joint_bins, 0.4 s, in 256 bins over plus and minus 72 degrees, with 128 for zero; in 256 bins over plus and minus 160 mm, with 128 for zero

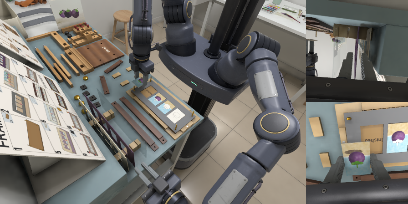R joints -18 36 0 123 -37 33 51, 359 -109 80, 0 -1 -100, 0 100 -1, 49. L joints 36 82 37 39 13 86 -114, 612 203 71, -1 -97 -26, 100 0 -3, 16. Torso joints 537. Base. Camera 742 344 634, -47 -44 -77, -74 67 7

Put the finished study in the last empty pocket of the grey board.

117 139 125 127 125 120 141 100 128 128 128 128 128 128 128 36 128 128 128 128
